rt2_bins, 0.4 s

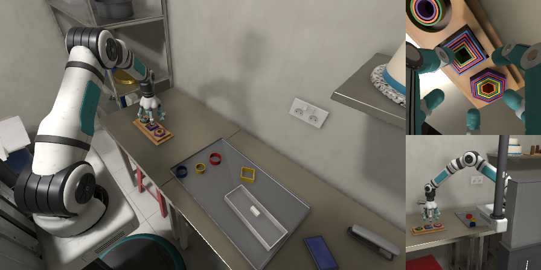R 506 444 899, 0 0 -100, 7 -100 0, 75, tips 0 -46 147, 43 -14 146, 26 37 146, -27 37 146, -43 -14 146. Base. Camera 140 -377 1595, 49 54 -69, 76 -65 3

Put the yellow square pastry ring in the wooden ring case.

0 149 60 145 129 128 146 134 128 128 128 128 128 128 128 128 128 128 128 128 128 128 128 128 128 128
